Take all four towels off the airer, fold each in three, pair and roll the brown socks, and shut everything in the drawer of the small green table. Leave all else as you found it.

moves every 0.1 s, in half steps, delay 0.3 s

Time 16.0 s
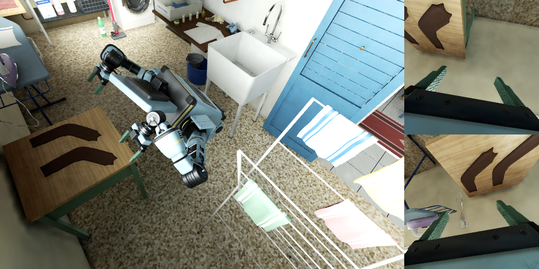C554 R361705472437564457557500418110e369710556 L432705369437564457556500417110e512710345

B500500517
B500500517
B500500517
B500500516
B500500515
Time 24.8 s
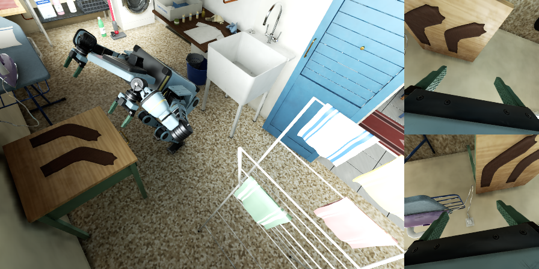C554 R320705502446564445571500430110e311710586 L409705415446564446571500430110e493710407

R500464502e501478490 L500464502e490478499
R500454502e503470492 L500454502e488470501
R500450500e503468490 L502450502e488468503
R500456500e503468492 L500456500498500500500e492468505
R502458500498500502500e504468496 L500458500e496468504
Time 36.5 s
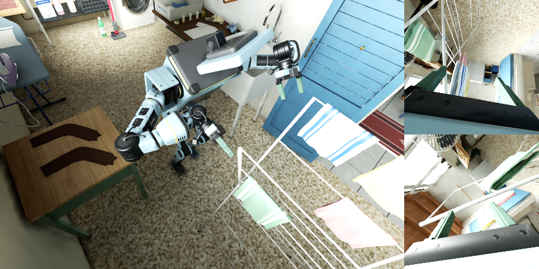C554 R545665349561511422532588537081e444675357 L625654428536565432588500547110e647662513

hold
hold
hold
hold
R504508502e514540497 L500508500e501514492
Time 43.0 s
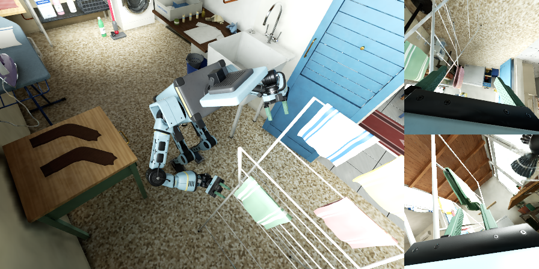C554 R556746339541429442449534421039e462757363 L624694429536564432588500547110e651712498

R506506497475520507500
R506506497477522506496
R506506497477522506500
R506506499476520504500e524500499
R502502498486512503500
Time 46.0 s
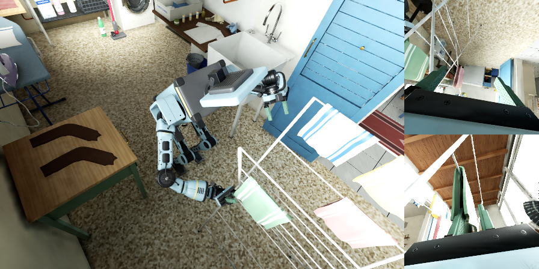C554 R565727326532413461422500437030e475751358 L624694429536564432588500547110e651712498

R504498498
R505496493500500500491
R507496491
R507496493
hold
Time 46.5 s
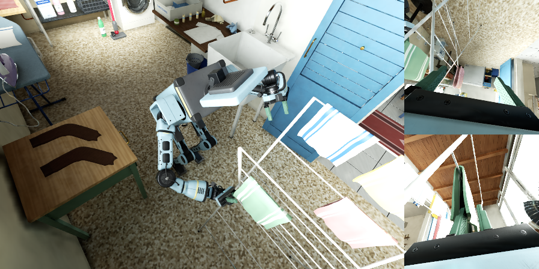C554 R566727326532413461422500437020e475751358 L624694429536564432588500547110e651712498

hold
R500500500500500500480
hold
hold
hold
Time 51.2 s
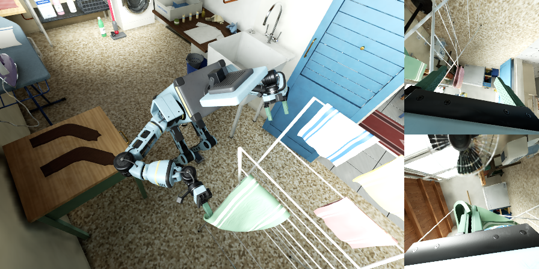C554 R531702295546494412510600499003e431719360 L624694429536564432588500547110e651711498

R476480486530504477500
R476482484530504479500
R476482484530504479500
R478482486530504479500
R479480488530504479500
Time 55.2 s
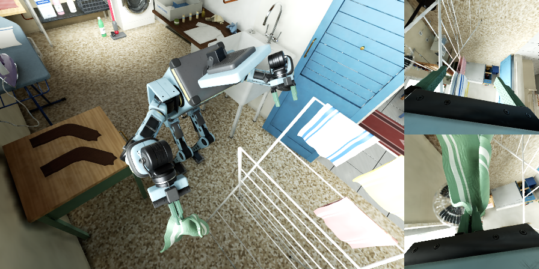C554 R499657284536564432588500547003e448685355 L624666429536564432588500547110e648688498

R502462498e512464501 L502462498e494464503
R502472498e506470503 L502472498e495470507
R502486498500500502500e506482501 L500486498500500502500
R500498500e508498499
R500504500
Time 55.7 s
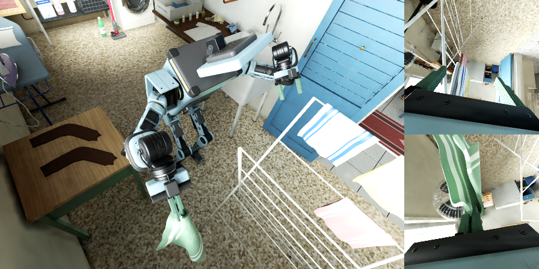C554 R499645284536564432588499547003e451675355 L624655429536564432588500547110e646677498

hold
hold
hold
B498501500
B494506500
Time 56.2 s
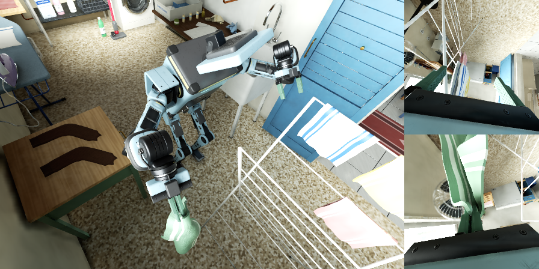C554 R499645284536564432588500547003e452673355 L624654429536564432588500547110e646675499

B488512500
B482519500
B476524500
B471529499
B468532499
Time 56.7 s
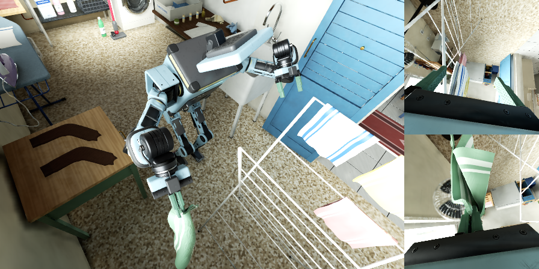C554 R500645288536564432588500547003e452673359 L624654433536564432588500547110e646675502

B467534500
L502500502 B466535500
B465535499
B467533499
B470530500
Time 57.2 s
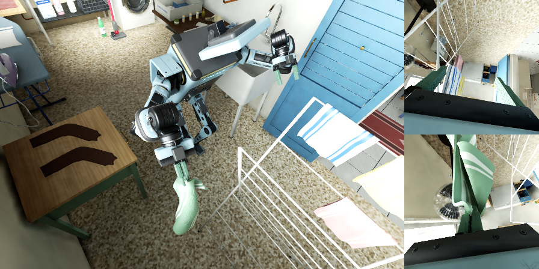C554 R502645312536564432588500547003e454673381 L627654457536564432588500547110e648675524

B474527500
B478522500
B483516500
B489510500
hold
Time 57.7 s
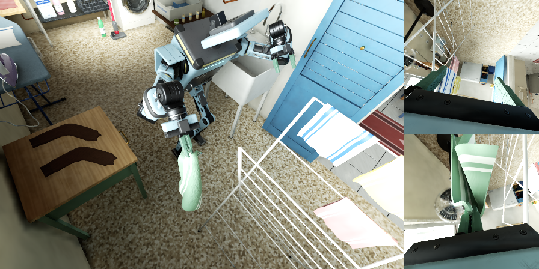C554 R504645335536564432588500547003e457673405 L629654480535564432589501546110e651675548

hold
hold
hold
hold
R503498506 L498504502500500500495
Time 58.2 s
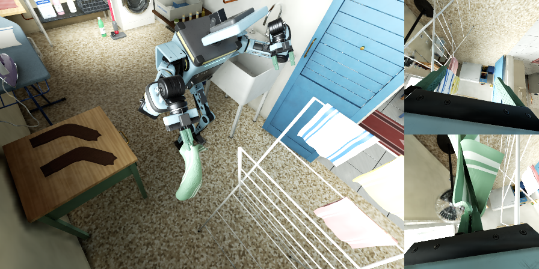C554 R504645340536564432588500547003e457673412 L630654485535564432589500546110e651675555

R519500526502498500500 L496528498502502502500e504502524
R535500551502496500500 L492554497506504501494e509502545
R545496564502494502500 L490564499506504501500e507498550
R547496563502494502500 L488566499506504503495e507500548
R545498562e506494499 L488568497506504503500e504512534
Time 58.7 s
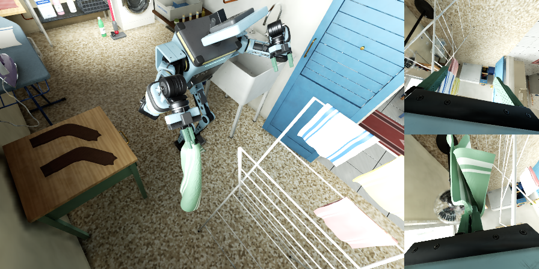C554 R507645344536564433588500548003e457674412 L629658484534565433589500546100e652676557

R545498562504496500500e492482501 L488566497506504503495e500524520
R543496564504494500500e490474501 L488566497506504503500
R543498564504492502500e494476501 L488566497506504503495
R545496564e492470503 L488566497506504503500
R545496564502494500500e496468502 L490566497506504503495
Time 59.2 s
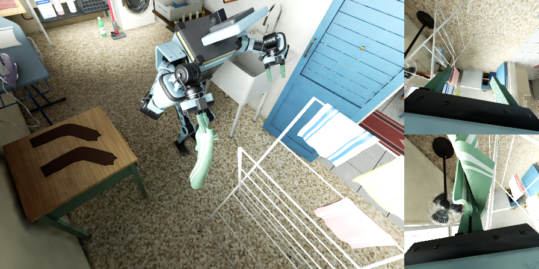C554 R519644361538566435586500551003e459673412 L626676484531570436590500543090e653678567

R545498564502494500500e500468502 L490568499506504503500
R545500562504494502500e504470500 L488568497506506503495
R545494562504494500500e506464503 L488564497506504501500
R545496564502492500500e507460505 L488566497506504501495
R545498564502492500500e513462505 L488566497506504503500
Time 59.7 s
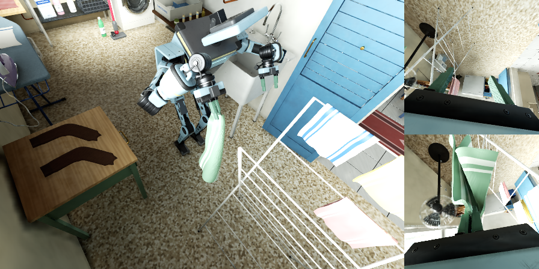C554 R531644378540568438583501555003e458666412 L623694483526575439592500539075e652687570

R545496564504494502500e521462504 L488566499506504503495
R545496564504494502500e525458505 L490564499506504501500
R545498564502494502500e529466505 L488568499506504503495
R545496564502494500500e529464507 L488566497506504503500
R542498560502494500500e529468507 L490560497506504501500
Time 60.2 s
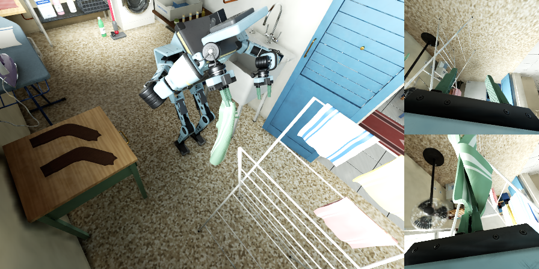C554 R543643395543570442580500560003e461655413 L619712482522579442593500535065e651695572

R526498537e521478506 L494536499
L496514500
hold
hold
hold
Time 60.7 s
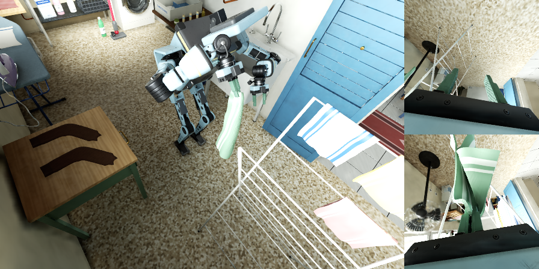C554 R553643409544571445578500563003e468646415 L617726482519582446594500533060e648702573

hold
hold
R500498498
hold
R502500500 L502500498
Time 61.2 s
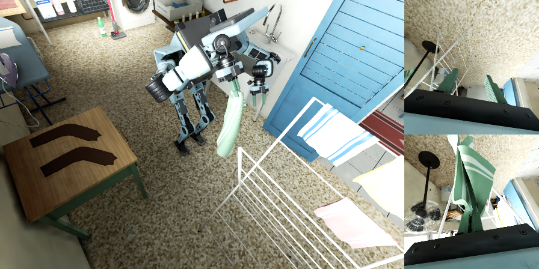C554 R553643409545571445578500563003e468646415 L617726482519582446594500533060e648702573

hold
L500500500
hold
B500500497
B500500491
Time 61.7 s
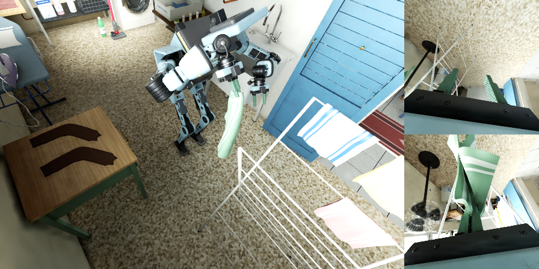C554 R553643409545571445578500563003e468646415 L617726482519582446594500533060e648702573

B500500483
B500500476
B500500470
B500500464
B500500457
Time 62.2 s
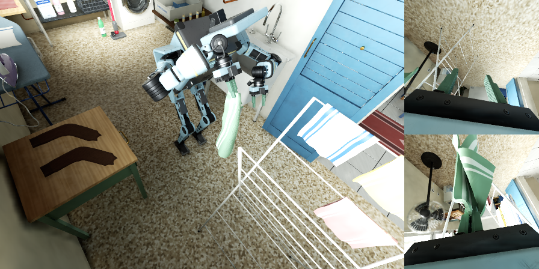C554 R548643407543571443580500560003e465646416 L615726478517582445596500529060e649702570

B500501451
B500501446
B500500441
B500500436
B500501431
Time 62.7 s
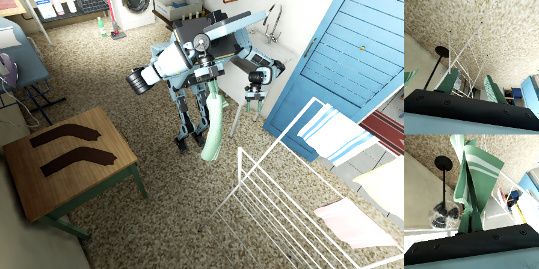C554 R526643403533571437588500547003e446646424 L603726463508582443599500514060e651702549

B499501427
B499501424
B500500422
B500500420
B500501417
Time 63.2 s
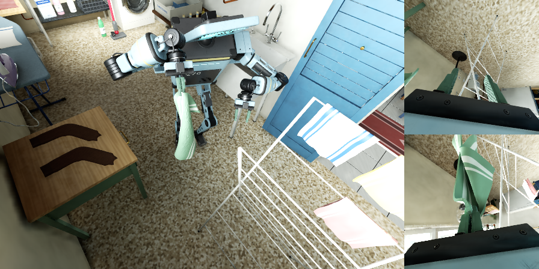C554 R489643404517571431597500523003e418646444 L578726442494582443599500489060e647702515

B500501415
B500501415
B499501416
B499501416
B500500416
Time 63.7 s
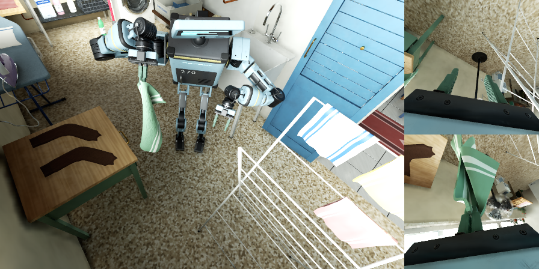C554 R446643418495570429600500492003e391646477 L543726427476582447591500459060e631702475

B500500418
B500501420
B500501423
B500501426
B499500430
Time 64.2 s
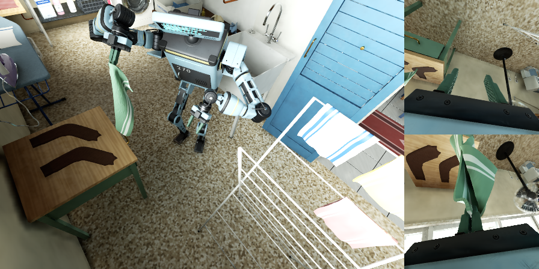C554 R409643445473570434592500462003e376646518 L504726423461582457574500433060e603702442

B499500434
B500501439
B500501444
B500500449
B500500455
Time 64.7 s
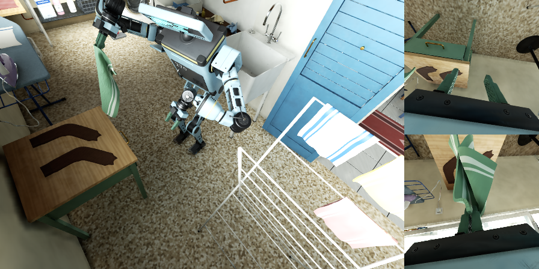C554 R386643476457570444579500439003e373646556 L472726430451582469553500415060e571702421

B500500461
B500500467
B500501474
B500501481
B500500488
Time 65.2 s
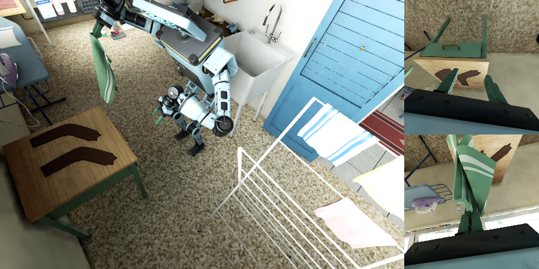C554 R375643498448570452567500426003e377646581 L452726438447582478538500407060e547702412

B500500494
hold
hold
hold
hold
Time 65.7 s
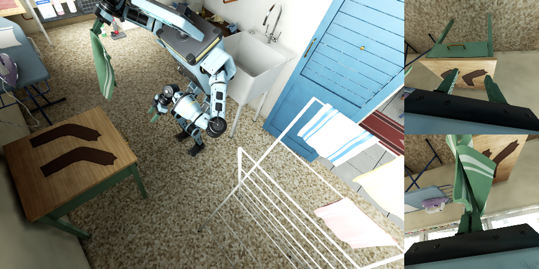C554 R373643506445571455563500422003e380646590 L446726441446582481533500406060e538702410

hold
hold
hold
hold
hold
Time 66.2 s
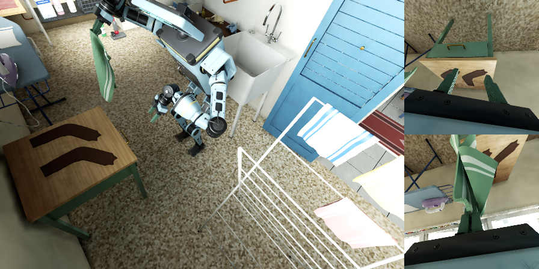C554 R373643505445571455563500422003e380646590 L446726441446582481533500406060e538702410

hold
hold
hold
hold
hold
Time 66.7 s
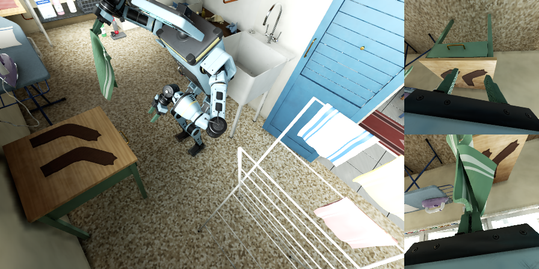C554 R373643505445571455563500422003e380646590 L446726441446582481533500406060e538702410

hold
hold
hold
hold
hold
